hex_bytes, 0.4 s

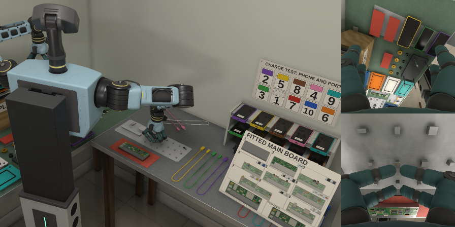R -6 1121 1480, -5 100 -8, 83 0 -56, 4, tips 19 -10 109, 19 10 109, -19 10 109, -19 -10 109. L -595 805 1637, 0 100 0, 97 0 -25, 112, tips 19 66 131, 19 -66 131, -19 -66 131, -19 66 131. Base. Camera 1982, 4 53 84, 100 -7 0

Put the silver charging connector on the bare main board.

80680281A800800800FAB80082B8038007D78038007DE7FF80081D800800800800800800800000800800800800800800800800800800800800800800800
